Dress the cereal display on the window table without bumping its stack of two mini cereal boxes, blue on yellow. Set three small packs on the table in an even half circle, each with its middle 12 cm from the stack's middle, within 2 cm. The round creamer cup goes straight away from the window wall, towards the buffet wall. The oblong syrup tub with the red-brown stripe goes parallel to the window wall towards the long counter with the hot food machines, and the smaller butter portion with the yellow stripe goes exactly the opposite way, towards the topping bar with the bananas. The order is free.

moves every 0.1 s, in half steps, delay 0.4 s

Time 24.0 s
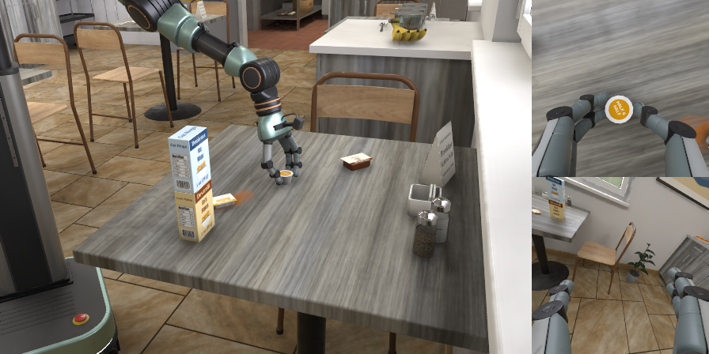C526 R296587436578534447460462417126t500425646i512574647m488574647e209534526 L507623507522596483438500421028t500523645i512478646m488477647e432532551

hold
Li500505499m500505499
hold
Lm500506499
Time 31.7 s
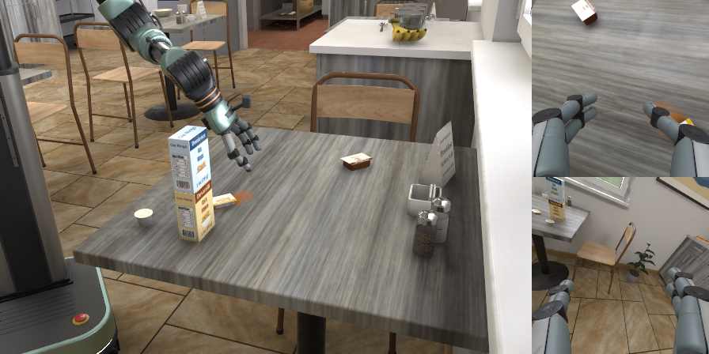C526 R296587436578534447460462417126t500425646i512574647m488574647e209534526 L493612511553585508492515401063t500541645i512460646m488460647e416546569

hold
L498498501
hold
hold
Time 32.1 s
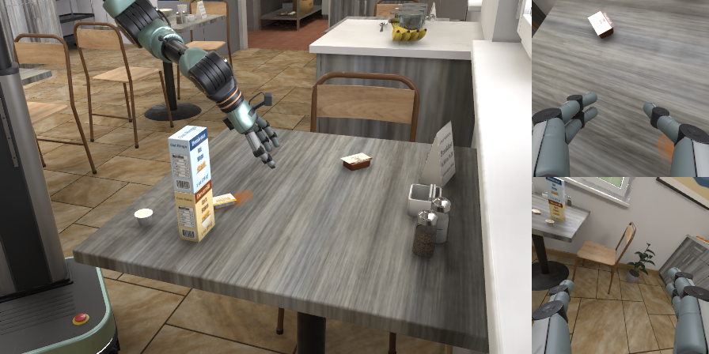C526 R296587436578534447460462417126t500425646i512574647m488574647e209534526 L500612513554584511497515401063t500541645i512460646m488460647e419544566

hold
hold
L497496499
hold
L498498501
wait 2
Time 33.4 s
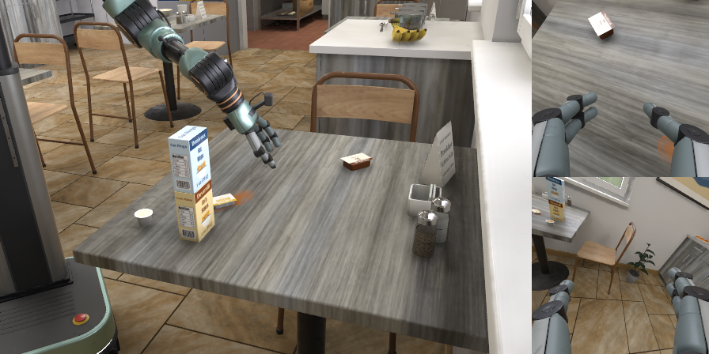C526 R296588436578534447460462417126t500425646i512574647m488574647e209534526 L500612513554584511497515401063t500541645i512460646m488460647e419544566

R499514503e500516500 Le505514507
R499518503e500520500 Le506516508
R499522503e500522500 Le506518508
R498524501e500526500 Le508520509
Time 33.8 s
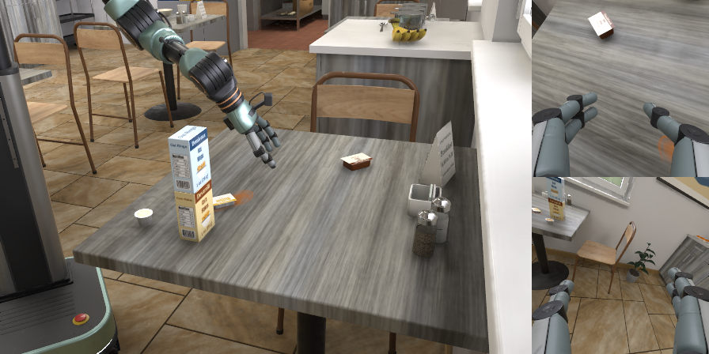C526 R296590436578534447460462417126t500425646i512574647m488574647e209537526 L500612513554584511497515401063t500541645i512460646m488460647e420546568

R498526501e499528498 L498496501e508520509
R498528501e500530500 Le511522510
R499530503e500532500 Le511524510
R499532503e500534500 Le511524510
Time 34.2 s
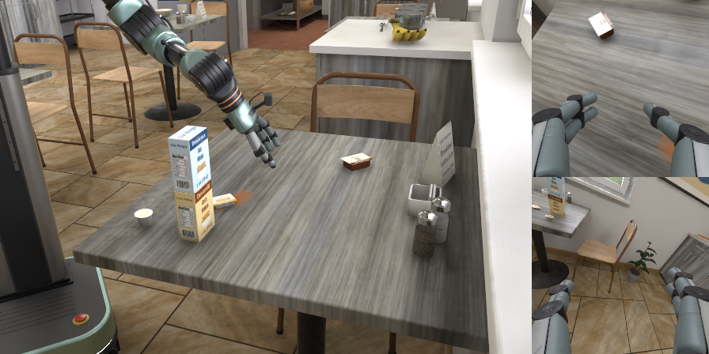C526 R296596436578534447460462417126t500425646i512574647m488574647e209542526 L500612513554584511497515401063t500541645i512460646m488460647e421550570

R498534501e500536500 Le513524510
R498536501e500538500 Le513524510
R498538501e500540500 Le515524509
R499540503e500542500 Le515526509
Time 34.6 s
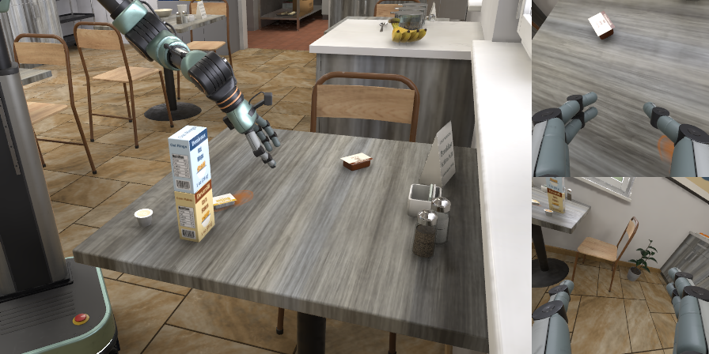C526 R296603436578534447460462417126t500425646i512574647m488574647e209549526 L500612513554583511497515401063t500541645i512460646m488460647e424555572

R499542503e500544500 Le517526510
R498542501e500542500 Le517524508
R498542501e503544501 Le517524508
R498544501e503544501 Le516524506
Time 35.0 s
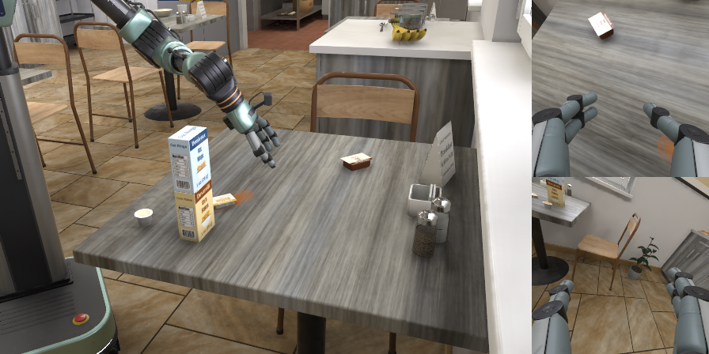C526 R296611436578534447460462417126t500425646i512574647m488574647e210558526 L500612513554583511497515401063t500541645i512460646m488460647e427560574

R498546501e503544501 Le516522506
R498544501e503544501 Le516522506
R499540503e501542502 Le518522505
R499540503e500542500 Le517522504
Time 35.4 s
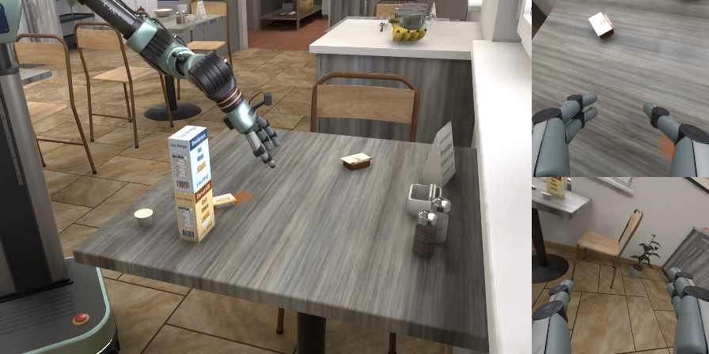C526 R296622436578534447459462417126t500425646i512574647m488574647e210567527 L499612513554584511497515401063t500541645i512460646m488460647e430565576

R498540501e500542500 Le517522504
R498540501e500542500 Le517520504
R498542501e500542500 Le516520502
R499540503e500540500 Le514520503
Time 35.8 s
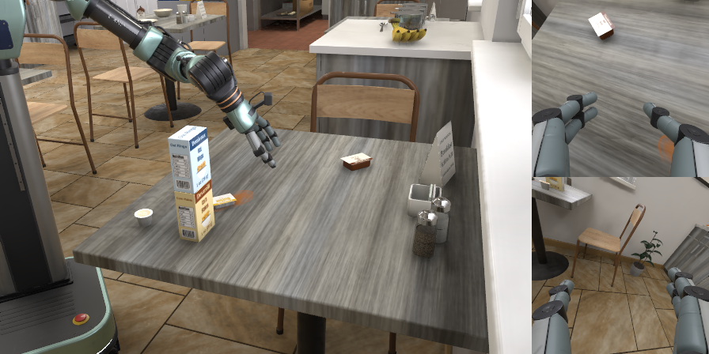C526 R296631436578534447460462417126t500425646i512574647m488574647e210577527 L500612513554584511497515401063t500541645i512460646m488460647e434570578

R498538501e500540500 Le514520503
R498538501e500540500 Le513520501
R498536501e500538500 Le513520501
R499536503e498538501 Le513520499
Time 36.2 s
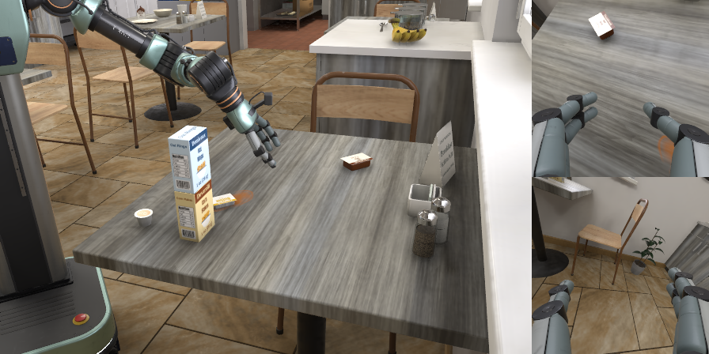C526 R296639436578534447460462417126t500425646i512574647m488574647e211586527 L500612513554584511497515401063t500541645i512460646m488460647e437574579

R499536503e497540499 Le513522499
R498538501e497540497 Le513522499
R500536500e497538497 Le512522497
R500532500e495538498 Le512524497
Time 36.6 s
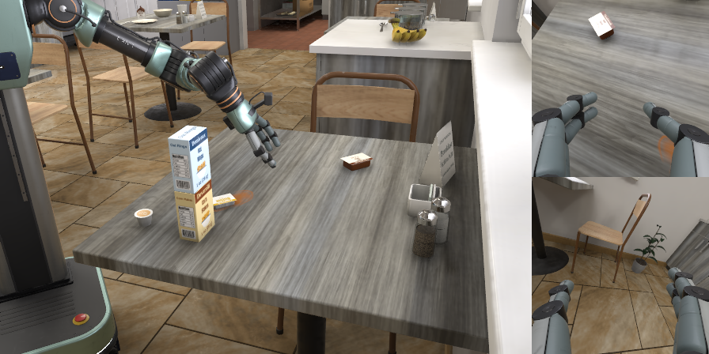C526 R296649436578534447460462417126t500425646i512574647m488574647e210594527 L500612513554583511497515401063t500541645i512460646m488460647e440578579

R498530501e495534498 Le509524496
R498530501e497532499 Le507520497
R498526501e500528500 Le505518496
R498524501e501526502 Le505518496
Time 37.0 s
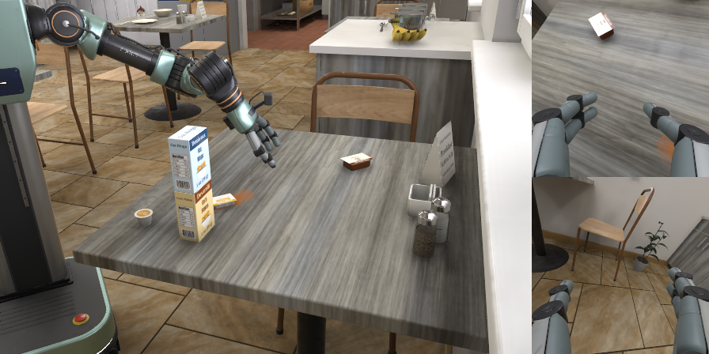C526 R296656436578534447460462417126t500425646i512574647m488574647e209603526 L500612513554584511497515401063t500541645i512460646m488460647e443583579

R498522501e501524502 Le505516496
R499520503e501522502 L498500501e503514497
R499518503e501518502 Le503514497
R500514500e500516500
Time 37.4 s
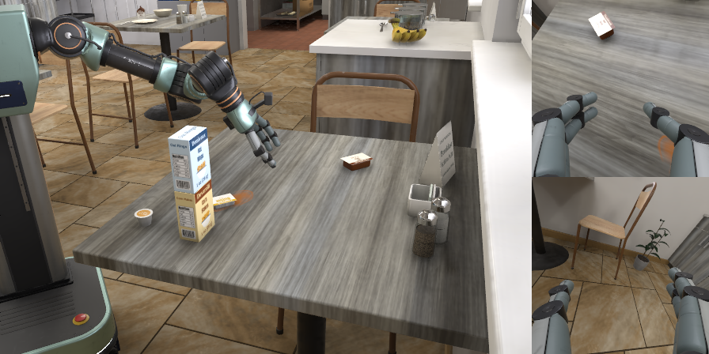C526 R296662436578534447460462417126t500425646i512574647m488574647e209609526 L500612513554584511497515401063t500541645i512460646m488460647e444587578

R500510500e500512500
R498506501e500508500
R498506501e500506500
hold
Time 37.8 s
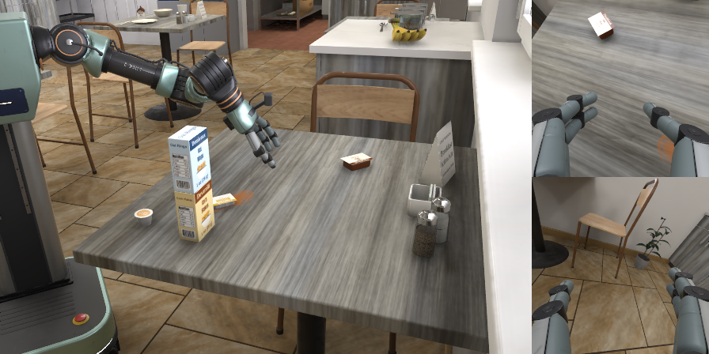C526 R296666436578534447460462417126t500425646i512574647m488574647e209613526 L500612513554584511497515401063t500541645i512460646m488460647e445590577

hold
hold
L513498505499498498500
L530496509501496497500
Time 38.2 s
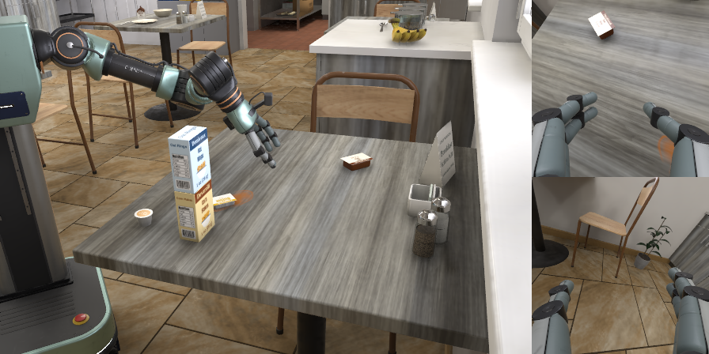C526 R296667436578534447460462417126t500425646i512574647m488574647e209614526 L500612513554584511497515401063t500541645i512460646m488460647e445591577

L554492514501492497500
L573490516500486496500
L586488522499482492500
L593490523500480489500
L595490522500478489500
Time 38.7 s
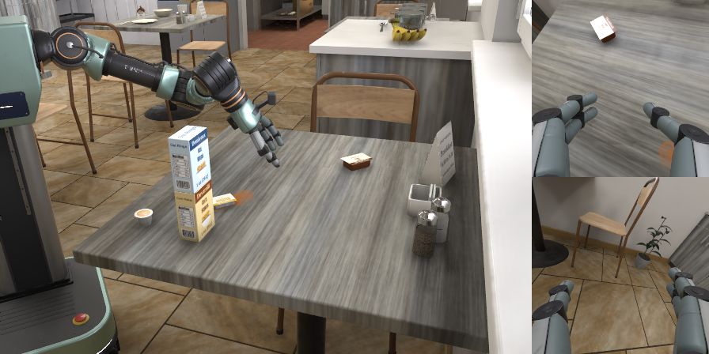C526 R296667436578534447460462417126t500425646i512574647m488574647e209614526 L504611514554583513499516401063t500541645i512460646m488460647e445591575

L595492522502478488500
L590494522502480488500
L588496521500482491500
L576500519500486491500
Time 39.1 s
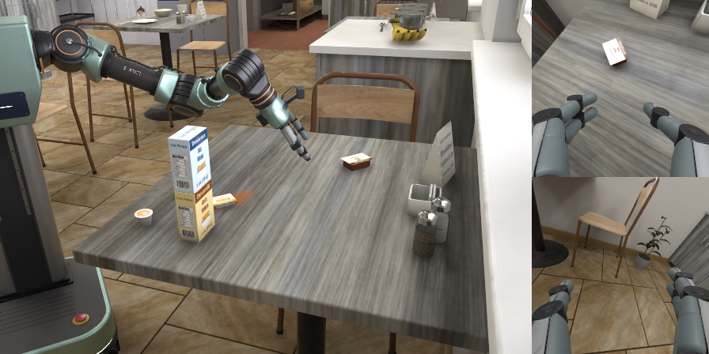C526 R296667436578534447460462417126t500425646i512574647m488574647e209614526 L524609519556580520513515402063t500541645i512460646m488460647e446592563

L557504515501490493500
L540508511
L525508507500496496500
L511504504
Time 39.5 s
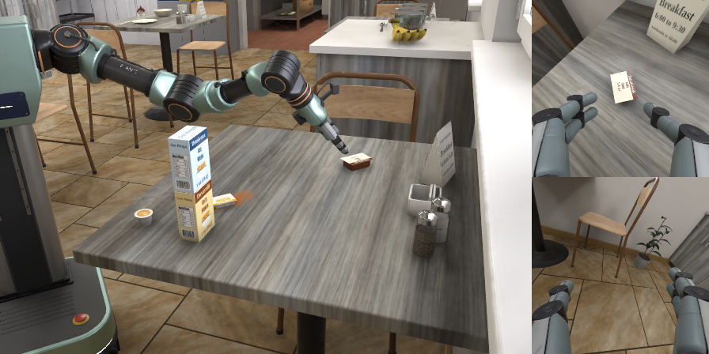C526 R296667436578534447460462417126t500425646i512574647m488574647e209614526 L545609524557577529529514405063t500541645i512460646m488460647e447586548

hold
L498498501
hold
hold
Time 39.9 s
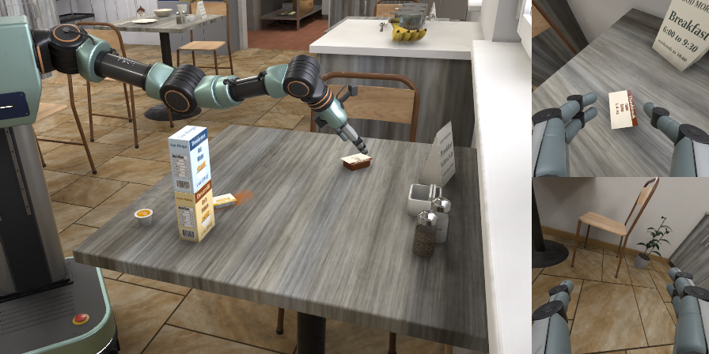C526 R296667436578534447460462417126t500425646i512574647m488574647e209614526 L551611526557576532533514407063t500541645i512460646m488460647e447580542

L501506502
L504516505
L505526507
L505532507
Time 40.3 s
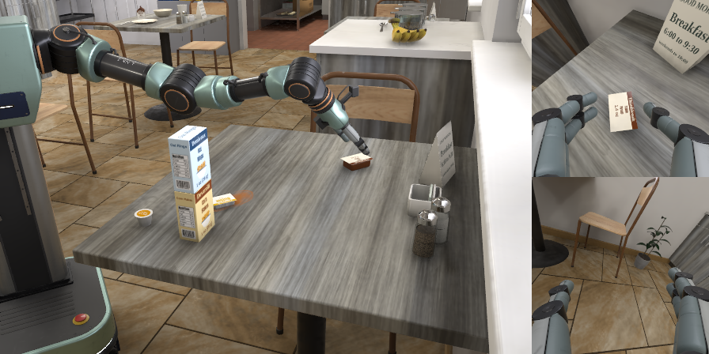C526 R296667436578534447460462417126t500425646i512574647m488574647e209614526 L551611526558575532533514407063t500541645i512460646m488460647e447580542

L503532503
L501526502
L498518501
L498512501
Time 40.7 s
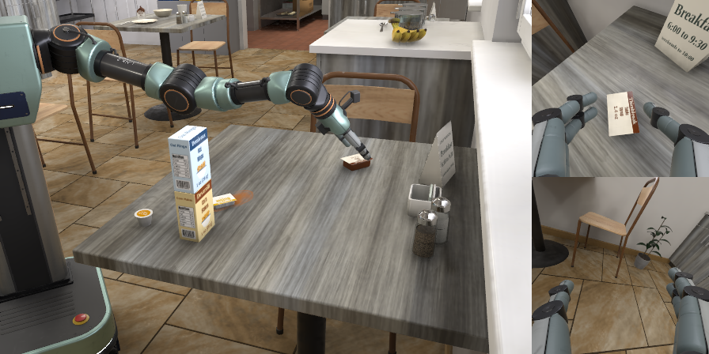C526 R296667436578534447460462417126t500425646i512574647m488574647e209614526 L553618527558575532533514407063t500541645i512460646m488460647e447580542

hold
L498498501
hold
hold
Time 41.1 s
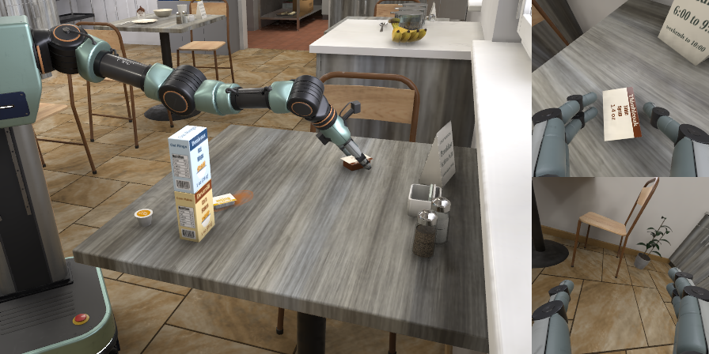C526 R296667436578534447460462417126t500425646i512574647m488574647e209614526 L553622527558575532533514407063t500541645i512460646m488460647e447581541

hold
Lt500496500i500504500m500504500
Lt500488500i500512500m500512500
Li500512500m500512500
Lt500488500i500512500m500512500
Lt500499500i500501500m500502500
Lt500495499i500504499m500504499
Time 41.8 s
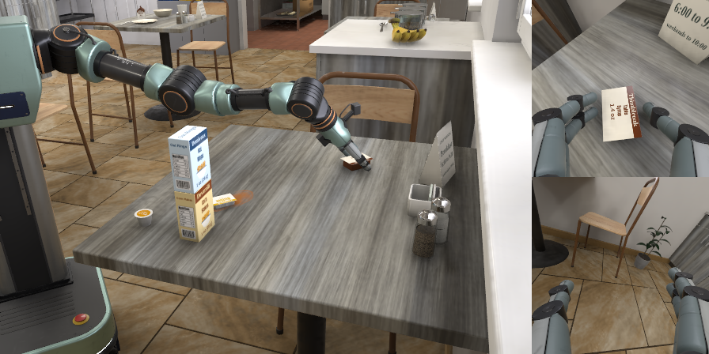C526 R296667436578534447460462417126t500425646i512574647m488574647e209614526 L553622527558575532533514407051t500534645i512466647m488466647e447581541

Lt500496500i500505500m500505500
Lt500496499i500504499m500504499
Lt500494499i500504500m500506499
Lt500491497i500505498m500508497
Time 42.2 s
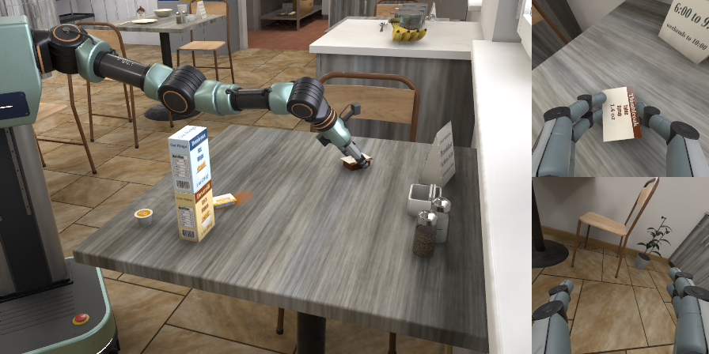C526 R296667436578534447460462417126t500425646i512574647m488574647e209614526 L553622527558575532533514407038t500527645i512473646m488473647e447581541

Lm500508498
Lt500491498i500507499m500509498
Li500507499
hold
hold
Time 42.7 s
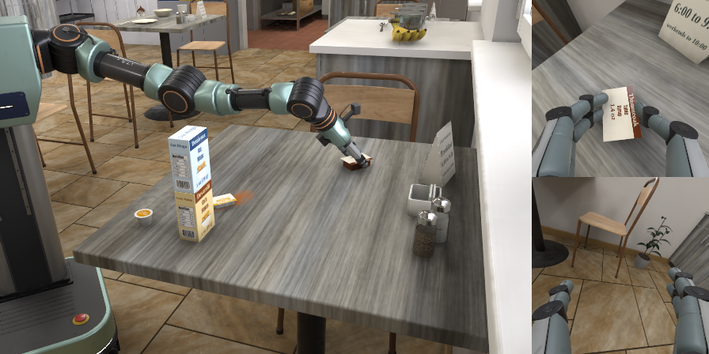C526 R296667436578534447460462417126t500425646i512574647m488574647e209614526 L553622527558575532533514407034t500525645i512475646m488474647e447581541

L494480501
L486464497500502500500
L471456493500504500500
L454458485500508500500
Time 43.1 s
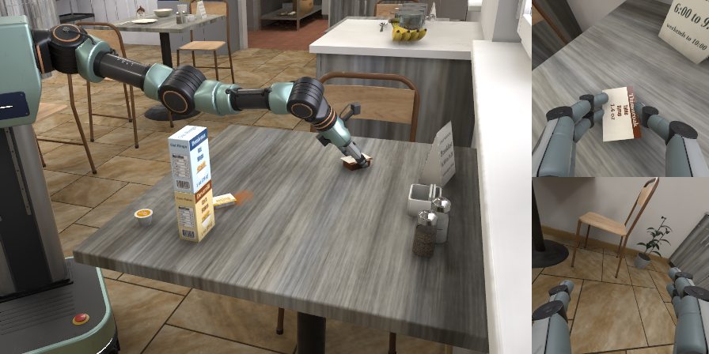C526 R296667436578534447460462417126t500425646i512574647m488574647e209614526 L553622527558575532533514407034t500526645i512476647m488474647e447581541

L441464480500510500500
L426474476498514501500
L413482470498516501500
L406488469500520500500
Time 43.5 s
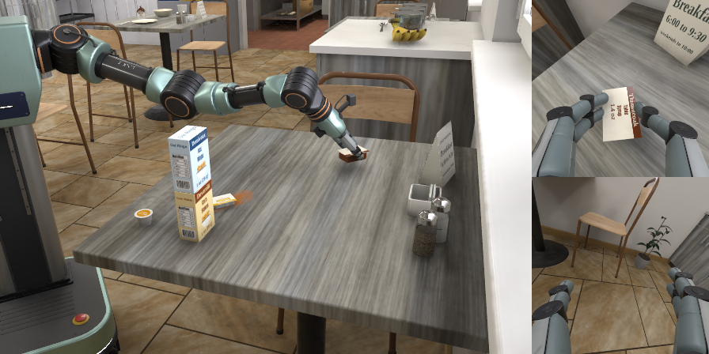C526 R296667436578534447460462417126t500425646i512574647m488574647e209614526 L548614525559575530530514406034t500526645i512476647m488474647e446587548

L400494465501524502500
L395496465501528502500
L395498465499530503500
L395498465499532503500
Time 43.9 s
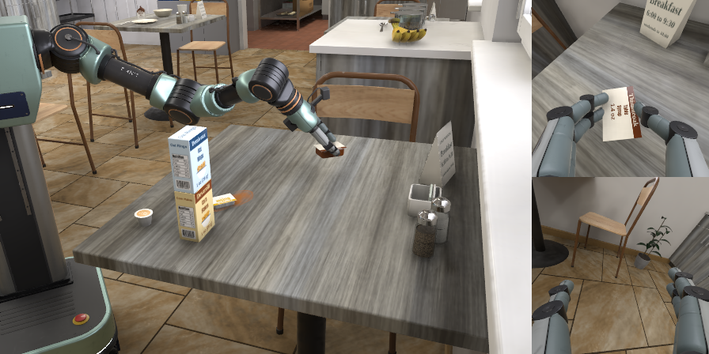C526 R296667436578534447460462417126t500425646i512574647m488574647e209614526 L527610517563575520515514402034t500526645i512476647m488474647e445594561

L396498462501534502500
L397498460501536502500
L399498459499536503500
L403496457498536501500
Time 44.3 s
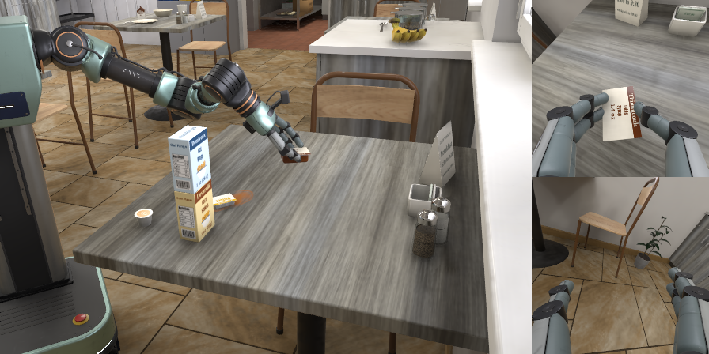C526 R296667436578534447460462417126t500425646i512574647m488574647e209614526 L508610510566575508496514401034t500526645i512476647m488474647e444595575

L404498455498538501500
L402498451499538503500
L404498450501536502500
L407498447500536500500
